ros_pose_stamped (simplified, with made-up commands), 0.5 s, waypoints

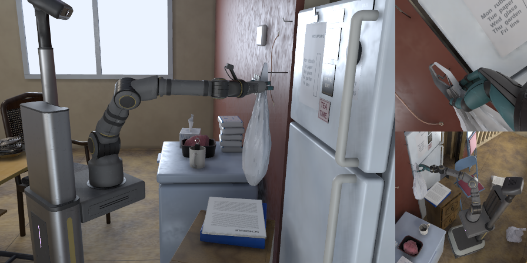R 506 -413 1299, 95 30 -7, 30 -95 0, 18, tips 14 22 105, 19 51 105, 4 54 104. Camera -647 -1139 1465, 71 66 -25, 68 -73 1
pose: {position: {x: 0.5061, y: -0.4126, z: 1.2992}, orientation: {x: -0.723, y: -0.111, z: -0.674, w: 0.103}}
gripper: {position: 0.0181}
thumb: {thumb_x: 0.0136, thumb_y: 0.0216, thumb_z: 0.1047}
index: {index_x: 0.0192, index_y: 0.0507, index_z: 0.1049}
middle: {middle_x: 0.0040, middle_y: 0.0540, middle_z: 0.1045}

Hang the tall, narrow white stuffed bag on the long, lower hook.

pose: {position: {x: 0.5215, y: -0.4265, z: 1.2806}, orientation: {x: -0.723, y: -0.110, z: -0.674, w: 0.103}}
gripper: {position: 0.0037}
thumb: {thumb_x: 0.0198, thumb_y: 0.0547, thumb_z: 0.0905}
index: {index_x: 0.0167, index_y: 0.0311, index_z: 0.0959}
middle: {middle_x: 0.0034, middle_y: 0.0455, middle_z: 0.1014}
